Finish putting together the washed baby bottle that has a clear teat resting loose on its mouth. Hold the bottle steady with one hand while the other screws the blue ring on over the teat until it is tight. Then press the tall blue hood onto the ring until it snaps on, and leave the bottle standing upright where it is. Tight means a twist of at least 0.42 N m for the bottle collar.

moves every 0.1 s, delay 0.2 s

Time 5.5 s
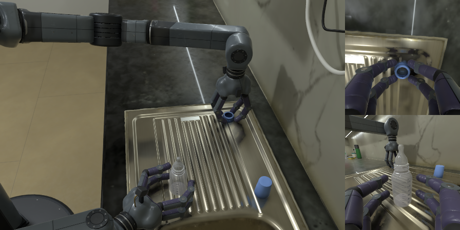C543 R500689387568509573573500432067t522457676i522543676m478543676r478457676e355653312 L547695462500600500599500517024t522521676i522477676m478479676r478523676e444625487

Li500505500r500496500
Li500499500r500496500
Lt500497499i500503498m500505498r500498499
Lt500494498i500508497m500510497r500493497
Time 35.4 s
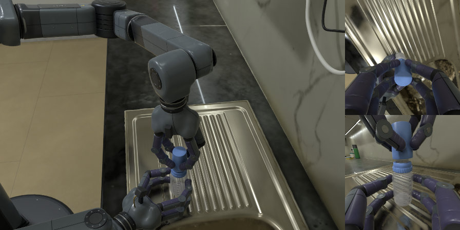C543 R501689386569509572572500431042t522470675i522532675m478531675r478470675e355653311 L502664387508600497594491468009t524514675i522485675m478486675r478515675e449614483

Ri502456481m502456481r502543479 L499503498503504502500
Ri502456481m502456481r502544479 L500503499503507501500
Ri502456481m502456481r502543479 L500504499501511501500
Ri502456481m502456481r501543479 L499504500500515501500
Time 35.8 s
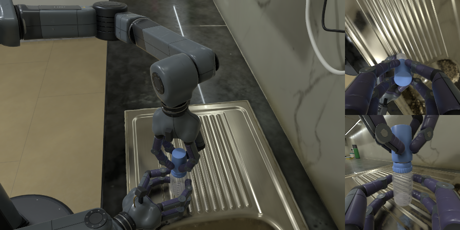C543 R501689386569509572572500431042t522470675i522532675m478531675r478470675e355653311 L501666386506600501593495463009t524514675i522485675m478486675r478515675e451614480

Ri502456481m502456480r501543479 L500504501500517500500t498487494i500520491m500519491r500480491
Ri502456481m501456480r501543479 L500505501500518500500t498485493i500522490m500522490r500477489
Ri501456481m501456480r501543479 L500504500500518500500t498484492i500525488m500524488r500475488
Ri501456481m501456481r501543480 L500504500500517500500
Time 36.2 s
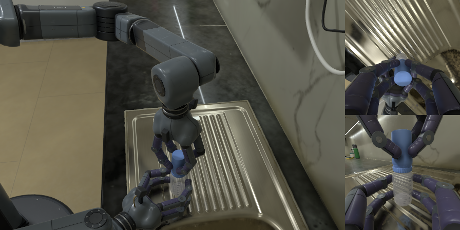C543 R501689386569509572572500431042t522470675i522532675m478531675r478470675e355653311 L501667386505600500582496443009t524513675i522485675m478486675r478515675e451615480

Ri501456481m501456481r501543480 L500505500500516500500
Ri501456481m501456480r501543479 L500507500500515500500
Ri501456481m501456480r501543479 L500511500500513501500
Ri501456481m501456481r501543480 L500514500500510501500
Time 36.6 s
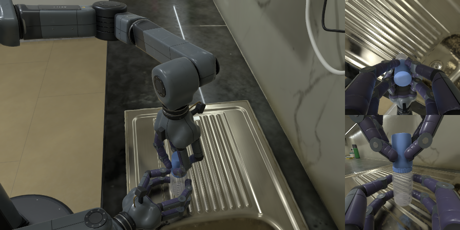C543 R501689386569509572572500431042t522470675i522532675m478531675r478470675e355653311 L501668386505600498564496424009t524513674i522485675m478486675r478515674e450615481

Ri501456481m501456481r501543480 L500518500500509500500
Ri501456481m501456481r501543480 L501521500500507500500
Ri501456481m501456481r501543480 L501523500500506500500
Ri501456481m501456481r501543480 L501525499500505500500
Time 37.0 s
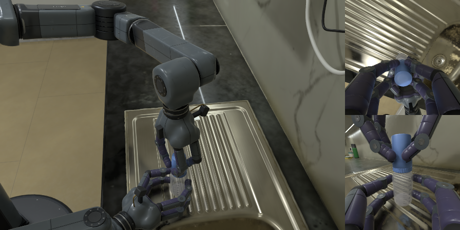C543 R501689386570509571571499430042t522470675i522532675m478532675r478470675e355653311 L501669387504600497553496415009t525513674i522484674m478487674r478515674e450615481

Ri501456481m501456481r501543480 L501526499
Rt500530487i501456481m501456481r501543480
Ri501456481m501456481r501543480
Ri501456481m501456481r501543480 L501524499
Ri501456481m501456481r501543480 L501519499501499500500
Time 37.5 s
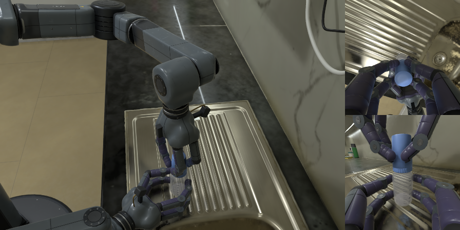C543 R500689386570510571571499430042t522470675i522532675m478532675r478470675e355653311 L501669387504600497549495413009t525513674i522484674m478487673r478515674e450615482

Ri501456481m501456481r501543480 L501514499501498500500
Ri501456481m501456481r501543480 L501510499500498500500
Ri501456481m501456481r501543480 L501507499500497500500
Ri501456481m501456481r501543480 L501506499500497500500
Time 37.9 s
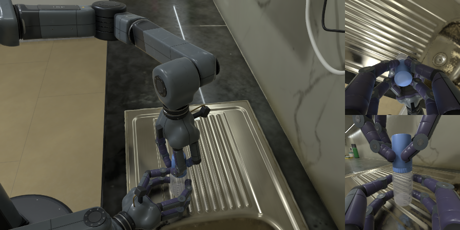C543 R500689386570510571572499430042t522470675i522532675m478532675r478470675e355653311 L501669387504600498550496414009t525513674i522484674m478487673r478515674e450615481

Ri501456481m501456481r501543480 L501505499
Ri501456481m501456481r501543480 L501505500499498499500
Ri501456481m501456481r501543480
Ri501456481m501456481r501543480
